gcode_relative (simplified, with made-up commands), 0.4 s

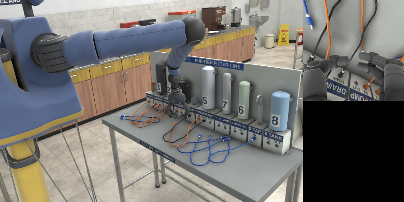R 768 -150 73, 7 0 -100, -53 85 -4, 22, tips 0 -23 159, 15 22 160, -15 22 160. Camera -225 -1322 788, 52 77 -36, 81 -59 -8

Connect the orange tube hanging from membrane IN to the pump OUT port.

G91 G1 X-20.0 Y17.2 Z-13.0 A0.6 B2.9 C8.6 S22.2
